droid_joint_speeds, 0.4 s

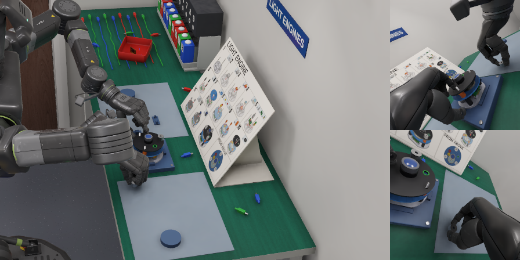R joints 128 32 -128 136 59 -78 127, 419 -145 21, 0 1 -100, 94 -34 0, 4, tips 15 32 124, 16 60 125, 6 44 69, -10 40 61, -21 40 55. L joints 101 50 -109 131 5 -33 84, 462 24 61, 36 -40 -84, -56 62 -54, 28, tips 15 -17 125, 15 -76 126, 6 -44 75, -10 -40 66, -21 -39 60. Torso joints 179. Base. Camera 163 -1469 1246, 24 76 -60, 97 -25 8

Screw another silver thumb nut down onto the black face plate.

[0.22, 0.15, 0.11, 0.01, 0.11, 0.24, -0.61, 1.00, -0.002, -0.012, 0.005, -0.003, 0.013, 0.005, 0.000, 0.000, -0.006, 0.000, 0.002, -0.003, 0.000, 0.001, -0.003, 0.00, 0.00, 0.00, 0.00, 0.00, 0.00, 0.00, 0.72, 0.000, 0.000, 0.000, 0.000, -0.002, 0.000, 0.000, 0.000, 0.000, 0.000, 0.000, 0.000, 0.000, 0.000, 0.000, 0.000, 0.000, 0.000, 0.000]
